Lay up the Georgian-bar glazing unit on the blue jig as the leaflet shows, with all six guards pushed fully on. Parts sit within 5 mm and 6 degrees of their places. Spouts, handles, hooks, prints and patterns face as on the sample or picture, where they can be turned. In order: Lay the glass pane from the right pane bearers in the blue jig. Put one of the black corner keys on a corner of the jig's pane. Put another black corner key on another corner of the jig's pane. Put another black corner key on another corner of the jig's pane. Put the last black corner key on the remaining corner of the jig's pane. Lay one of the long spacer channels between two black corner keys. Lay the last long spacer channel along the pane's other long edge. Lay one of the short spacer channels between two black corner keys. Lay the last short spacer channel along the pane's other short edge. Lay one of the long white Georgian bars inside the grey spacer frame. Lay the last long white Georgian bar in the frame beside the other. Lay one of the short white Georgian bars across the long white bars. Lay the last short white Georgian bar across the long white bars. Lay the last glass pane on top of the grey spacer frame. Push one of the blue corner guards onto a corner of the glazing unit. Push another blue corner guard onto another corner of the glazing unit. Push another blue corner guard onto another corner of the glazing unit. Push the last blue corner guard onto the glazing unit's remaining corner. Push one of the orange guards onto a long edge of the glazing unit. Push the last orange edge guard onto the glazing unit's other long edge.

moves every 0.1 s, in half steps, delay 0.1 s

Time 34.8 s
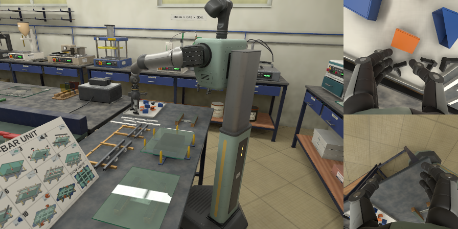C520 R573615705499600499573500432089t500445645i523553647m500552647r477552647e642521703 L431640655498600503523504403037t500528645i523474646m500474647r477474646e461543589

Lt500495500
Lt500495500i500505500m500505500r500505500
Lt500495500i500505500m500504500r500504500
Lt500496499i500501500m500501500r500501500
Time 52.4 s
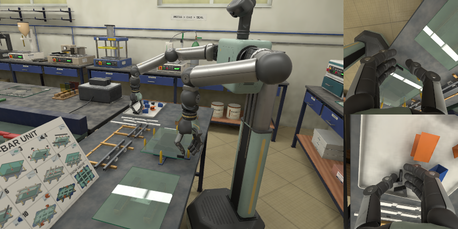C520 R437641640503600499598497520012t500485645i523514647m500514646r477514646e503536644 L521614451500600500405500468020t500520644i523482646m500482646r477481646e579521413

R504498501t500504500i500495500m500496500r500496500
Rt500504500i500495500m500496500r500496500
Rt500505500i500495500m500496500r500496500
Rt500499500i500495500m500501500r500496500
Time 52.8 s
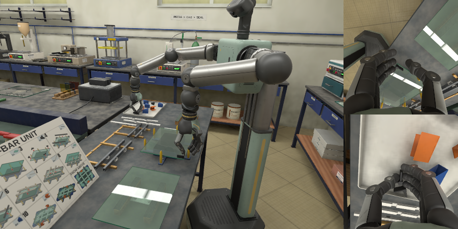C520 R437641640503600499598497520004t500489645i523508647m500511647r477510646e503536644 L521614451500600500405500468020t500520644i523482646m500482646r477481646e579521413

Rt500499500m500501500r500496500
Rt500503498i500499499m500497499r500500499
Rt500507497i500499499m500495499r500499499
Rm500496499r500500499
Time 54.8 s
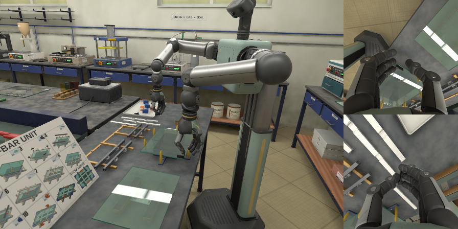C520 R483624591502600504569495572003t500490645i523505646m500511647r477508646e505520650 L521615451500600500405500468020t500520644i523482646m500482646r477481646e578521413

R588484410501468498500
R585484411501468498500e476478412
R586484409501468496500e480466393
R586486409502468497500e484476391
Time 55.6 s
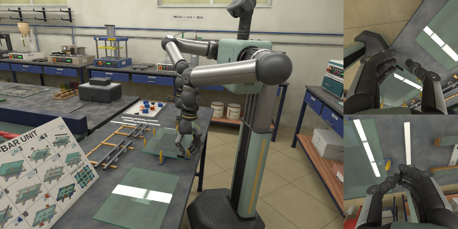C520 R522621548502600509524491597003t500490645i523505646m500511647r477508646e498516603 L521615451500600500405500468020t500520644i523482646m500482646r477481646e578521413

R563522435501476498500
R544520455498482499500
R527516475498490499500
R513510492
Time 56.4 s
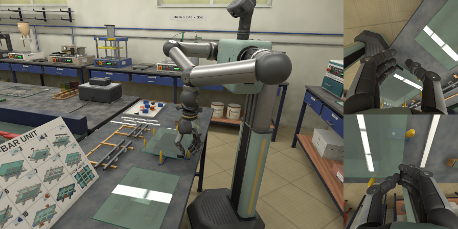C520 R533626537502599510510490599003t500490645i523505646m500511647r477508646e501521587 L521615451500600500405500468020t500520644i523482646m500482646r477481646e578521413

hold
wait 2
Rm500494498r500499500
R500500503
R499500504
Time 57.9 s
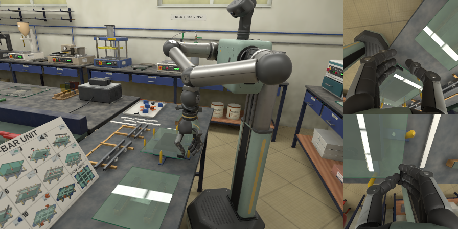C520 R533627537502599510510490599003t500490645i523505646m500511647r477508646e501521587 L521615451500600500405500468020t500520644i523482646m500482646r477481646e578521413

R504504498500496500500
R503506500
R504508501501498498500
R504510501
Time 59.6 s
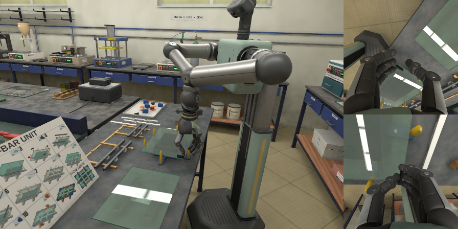C520 R534630536503599511507489599003t500490645i523505646m500511647r477508647e502524585 L521615451500600500405500468020t500520644i523482646m500482646r477481646e578521413

hold
Rt500498500i500502500m500501500r500502500
Rt500498500i500502500m500501500
Rt500494500i500506500m500505499r500505500
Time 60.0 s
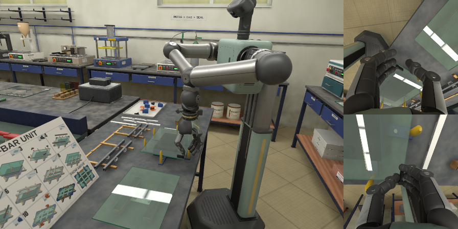C520 R534630536503599511507489599005t500489645i523505646m500513647r477510647e502524585 L521615451500600500405500468020t500520644i523482646m500482646r477481646e578521413

Rt500492500i500509501r500505500
Rt500491500m500503500
Rm500499500
R500496503t500494501m500499500
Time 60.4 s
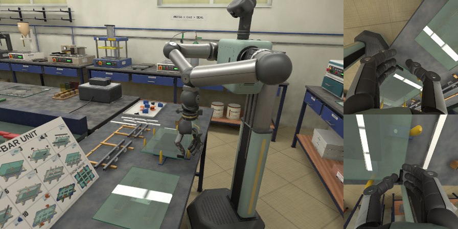C520 R534630536503599511507489599016t500483644i523514647m500517647r477515647e502524585 L521615451500600500405500468020t500520644i523482646m500482646r477481646e578521413

R500492503i500501500
R502484501t500500501
R502474501t500503500
R500466503e502462501
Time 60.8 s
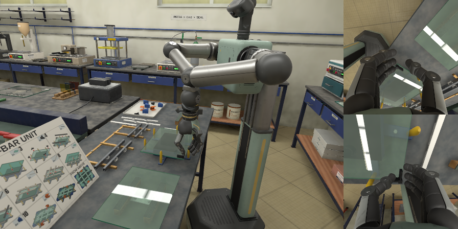C520 R534628536503599511507489599019t500479645i523515647m500516647r477515647e502522586 L521615451500600500405500468020t500520644i523482646m500482646r477481646e578521413

R500458503t500503500e507444497
R502460501t500503500i500498500m500497500r500498500e507452497
R503466502i500499500m500499500r500499500e504470501
R503480502t500505498i500497499m500497499r500497499e500486503
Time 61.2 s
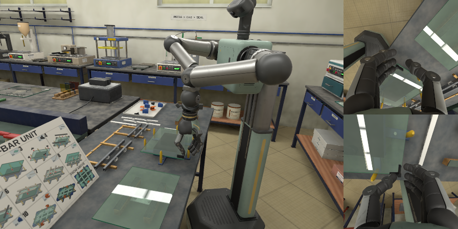C520 R534620536503599511507489599014t500483645i523514647m500515647r477514647e503512586 L521614451500600500405500468020t500520644i523482646m500482646r477481646e578521413

R500492503t500501500i500499500m500499500r500499500e502494501
Rt500503499i500498500m500498500r500498500
Rt500500501i500499500m500500501r500499500
Rt500501500m500499500
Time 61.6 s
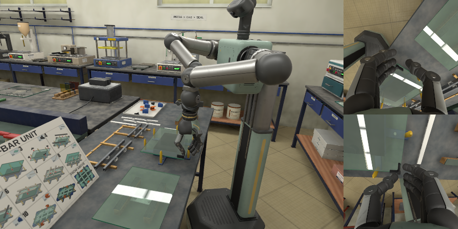C520 R533618536503599511507489599010t500486644i523513647m500513646r477513647e503511586 L521615451500600500405500468020t500520644i523482646m500482646r477481646e578521413

R503498502t500498501i500504501m500503501r500504501
Rt500486504i500525506m500517504r500525506
Rt500462506i500550503m500536505r500550503
Rt500448502i500569490m500546502r500570490
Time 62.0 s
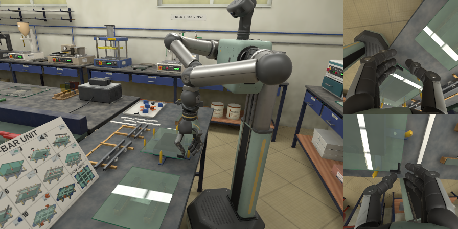C520 R534618536503599511507489599026t500479647i523527651m500523650r477526651e503511586 L521615451500600500405500468020t500520644i523482646m500482646r477481646e578521413

Rt500456498i500558484m500539497r500558484
Rt500470494i500542480m500529494r500542480
Rt500484495
Rt500491497i500511491r500510492
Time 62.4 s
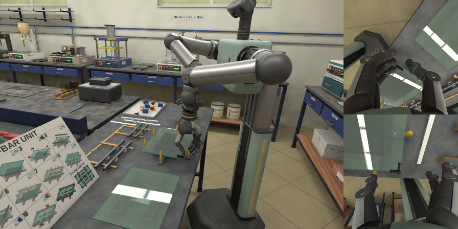C520 R534618536503599511507489599123t500430647i523597634m500571648r477598633e503511586 L521615451500600500405500468020t500520644i523482646m500482646r477481646e578521413

Rt500494498r500505496
R498498506t500501499m500497500
R492498511499504502500t500506499m500493500
R482496522499510502500t500509500m500490500
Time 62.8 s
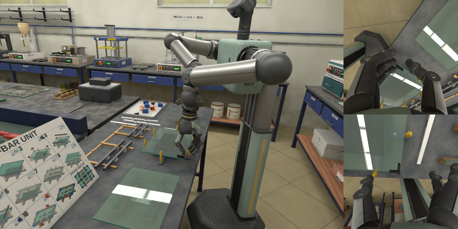C520 R533618537503599511508489599123t500429646i523602629m500570647r477602630e503511587 L521615451500600500405500468020t500520644i523482646m500482646r477481646e578521413

R470496535499514502500t500510499m500490499
R457496548499518502500t500509499m500490499
R448498556499522502500t500508500m500490500
R445498561499524502500t500506500m500490500
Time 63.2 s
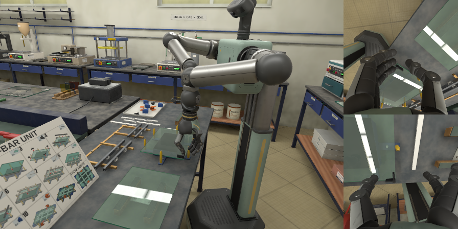C520 R523618546503600509522490597099t500440645i523602629m500557646r477603629e500510600 L521615451500600500405500468020t500520644i523482646m500482646r477481646e578521413

R443500560499524502500t500506500m500489500
R442500562498526503500t500507500m500489500
R443500560499526504500t500508499m500489500
R443502563500524503500t500508499m500488500
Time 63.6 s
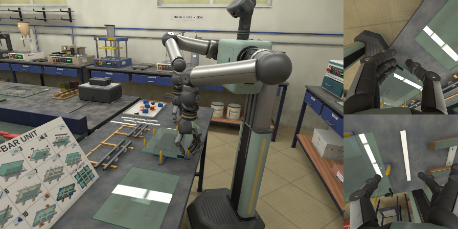C520 R510618559503600507540492591079t500447645i523602629m500544647r477603629e499510617 L521615451500600500405500468020t500520644i523482646m500482646r477481646e578521413

R443504560499524502500t500508500m500488500
R443506560499526502500t500509500m500488500e507500559
R443506560499526502500t500509500m500488500
R444506558499524502500t500509500m500488500
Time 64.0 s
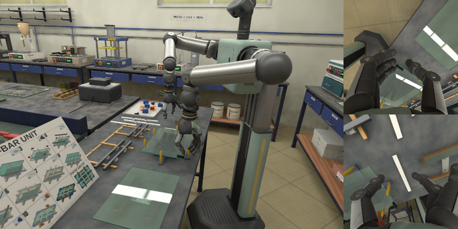C520 R499619571503600506555493583059t500455645i523602629m500531647r477603629e500510628 L521615451500600500405500468020t500520644i523482646m500482646r477481646e578521413

R446508560499524502500t500509500m500488500
R445508561499524502500t500510500m500488500
R443508563499524502500t500511500m500495500
R443510560499524502500t500512500m500495500
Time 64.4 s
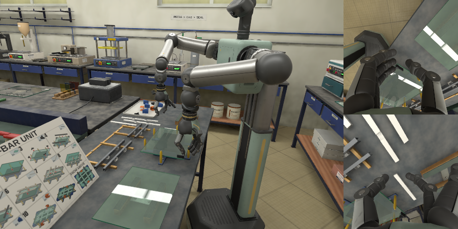C520 R486621583504600504569494572034t500465645i523602629m500517647r477603629e502512640 L521615451500600500405500468020t500520644i523482646m500482646r477481646e578521413

R444512558500526503500t500512500m500496500
R443512560500526503500t500512500
R443512560499524502500t500512500e508508523
R446512560499524502500t500502499i500499501m500495498r500499501e506508516
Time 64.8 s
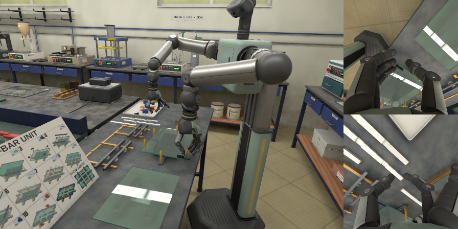C520 R471624598504600503583495555015t500480645i523602629m500513647r477603629e505515649 L521615451500600500405500468020t500520644i523482646m500482646r477481646e578521413

R443514560499526502500t500501500i500501500m500499500r500500499e504512512
R444514558499524502500t500503500m500501500r500500499
R444516558499524502500t500502500m500499500r500500499e500530507
R445516557499524502500t500505499i500496503m500494498r500498502e498536503
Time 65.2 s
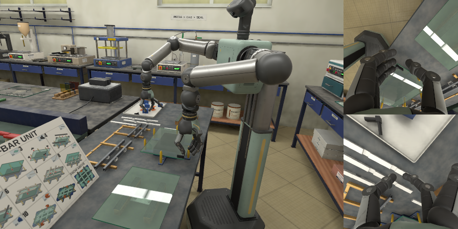C520 R460627609504600501591496541012t500482645i523603629m500512646r477602629e506517651 L521615451500600500405500468020t500520644i523482646m500482646r477481646e578521413

R446518560499524502500t500502500i500499500m500501500r500501500e495530497
R448518556499524502500t500502500m500499500r500501500e493526485
R451520551500522500500i500502498m500504501 Le493496503
R461518541502518501500t500501500i500501500
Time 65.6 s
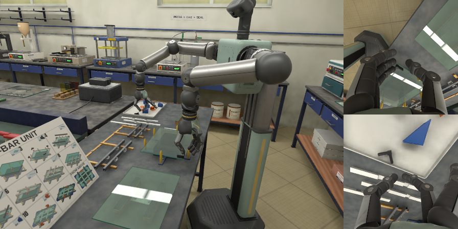C520 R447632622504600499598496522008t500485645i523602629m500510646r477603629e505524649 L521615451500600500405500468020t500520644i523482646m500482646r477481646e578521413

R472516529500512503500
R485516518499508502500i500500501
R494508508
R500502503
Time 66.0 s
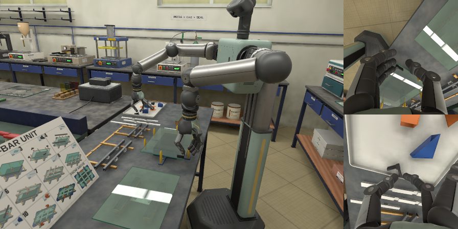C520 R442635627503600499599497515009t500485645i523602630m500513646r477603629e503528647 L521615451500600500405500468020t500520644i523482646m500482646r477481646e578520413

Ri500501499
Ri500502498
hold
hold
hold
Ri500503497
R503498500
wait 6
R504502501
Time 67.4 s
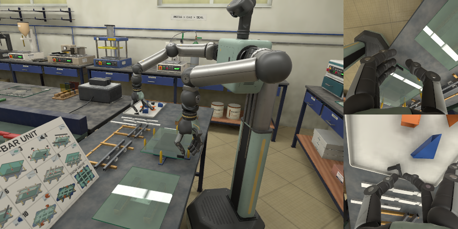C520 R442635626503600499599497515009t500485645i523601631m500513646r477603629e503528647 L521615451500600500405500468020t500520644i523482646m500482646r477481646e578520413

R504504501
R503510502
R503514502
R503516502501500498500
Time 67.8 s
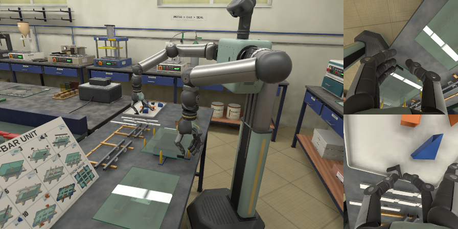C520 R442638626503600499599497515009t500485645i523601631m500513646r477603629e503529647 L521615451500600500405500468020t500520644i523482646m500482646r477481646e578520413

R502516501
R503514500
R503508502
hold
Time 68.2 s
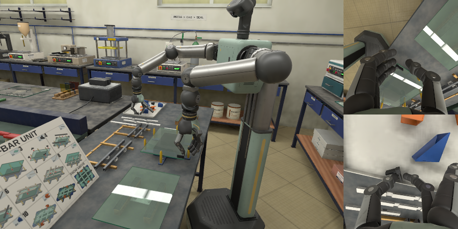C520 R442641626504600499599496515009t500485645i523601631m500513646r477603629e503531645 L521615451500600500405500468020t500520644i523482646m500482646r477481646e578520413

hold
R504498501t500501500i500502498m500499500
Rt500504500m500496500
hold
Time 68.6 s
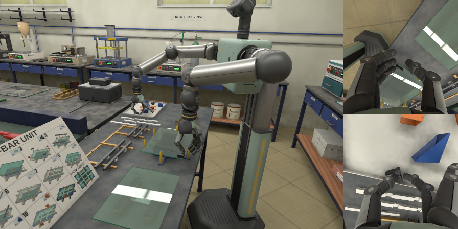C520 R442641627504600499599496515008t500486645i523600631m500512646r477603629e503531645 L521615451500600500405500468020t500520644i523482646m500482646r477481646e578520413

R502498501t500504500m500495500
Rt500501500m500499500
Rt500503499i500502498m500494498r500499501
Rt500506497i500499501m500490495r500496503
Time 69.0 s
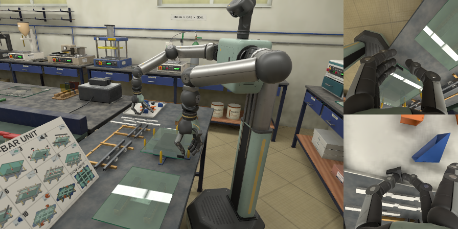C520 R442641627504600499599496515004t500488645i523600632m500510647r477602629e503531645 L521615451500600500405500468020t500520644i523482646m500482646r477481646e578520413

Rt500508497i500495504m500487494r500493506
Rt500507496i500493505r500494505
Rt500508497i500493505r500494505
Ri500493505r500494505
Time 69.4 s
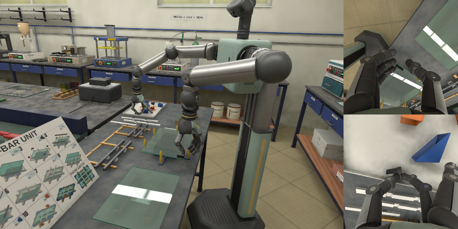C520 R442641627504600499599496515001t500489644i523594636m500508646r477596635e503531645 L521615451500600500405500468020t500520644i523482646m500482646r477481646e578520413

Ri500493504r500494505
Ri500493504
hold
R502494501i500494503
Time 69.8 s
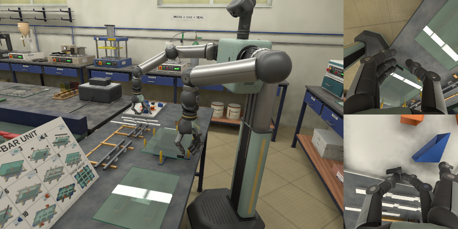C520 R442641627504600499599496515001t500489644i523585642m500508646r477588640e503531645 L521615451500600500405500468020t500520644i523482646m500482646r477481646e578520413

R503490500
R505484496
R511476491500496500500i500496502r500501499
R520470475500488500500
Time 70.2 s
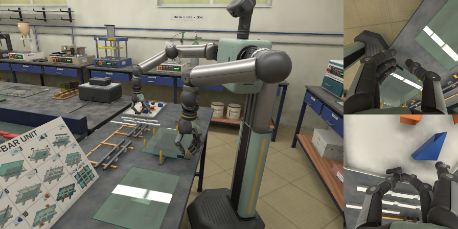C520 R443638626504600499599496516001t500489644i523581644m500508646r477588641e503530645 L521615451500600500405500468020t500520644i523482646m500482646r477481646e578520413

R531468453499482502500
R545468429499474502500
R556470414500466500500
R562474405500462500500
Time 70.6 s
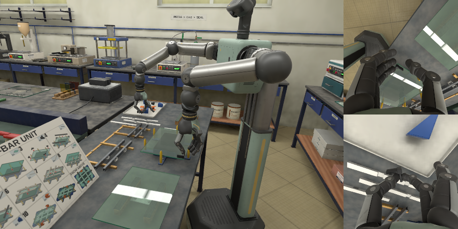C520 R450632614503600500595497532001t500489644i523578645m500508646r477584643e504524648 L521615451500600500405500468020t500520644i523482646m500482646r477481646e578520413

R563476400500462500500
R563478400500462500500
R565480397500460500500
R565484401500460500500
